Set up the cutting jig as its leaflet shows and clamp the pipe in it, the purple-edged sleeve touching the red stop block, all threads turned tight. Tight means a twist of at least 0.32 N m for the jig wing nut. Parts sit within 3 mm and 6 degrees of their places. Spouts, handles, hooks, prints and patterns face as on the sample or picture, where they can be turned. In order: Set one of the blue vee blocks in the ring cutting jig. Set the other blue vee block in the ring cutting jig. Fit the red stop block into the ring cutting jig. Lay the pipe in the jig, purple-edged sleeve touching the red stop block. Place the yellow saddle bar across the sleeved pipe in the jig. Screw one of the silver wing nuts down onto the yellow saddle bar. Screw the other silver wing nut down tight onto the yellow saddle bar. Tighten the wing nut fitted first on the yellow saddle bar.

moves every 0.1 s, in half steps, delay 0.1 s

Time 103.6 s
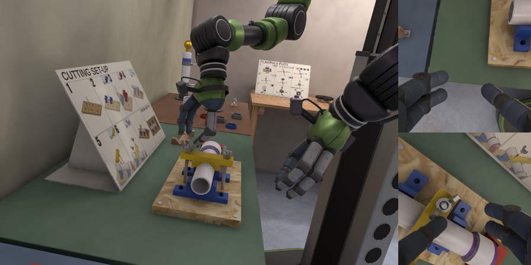C518 R501556414474596514447474581042t500471645i512531646m488531646e564480483 L544556365448585491512517598037t500528645i512473647m488473647e626488416

R434496485499480499500t500496501
R431496509500480500500t500495501
R442496536499480501500
R463498553499480501500
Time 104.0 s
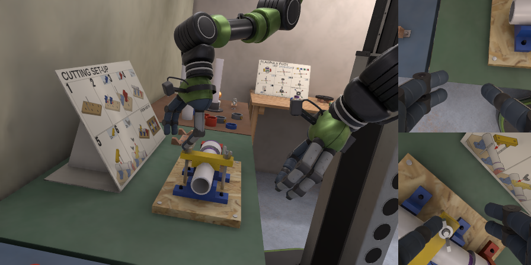C518 R491556411473596511437474573049t500465646i512531646m488531646e555474476 L544556364448585491512517598037t500528645i512473647m488473647e626488416

R495500561499480501500
R524500556500480500500t500503500
R551502537500480500500t500505499
R563502515500480500500t500506499
